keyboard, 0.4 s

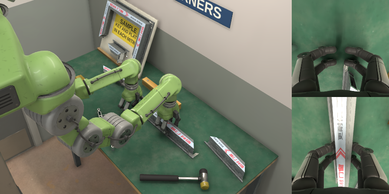R 94 1096 985, 0 100 0, 76 0 65, 14, tips 19 -14 146, 18 16 146, -18 16 146, -18 -15 146. L -65 1121 1121, 0 100 0, 77 0 64, 19, tips 18 17 131, 18 -17 130, -18 -17 130, -18 17 130. Base. Camera 1119, 0 68 73, 100 0 0

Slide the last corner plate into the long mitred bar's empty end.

R> x14 L> d10 s11 ring 0 0 1
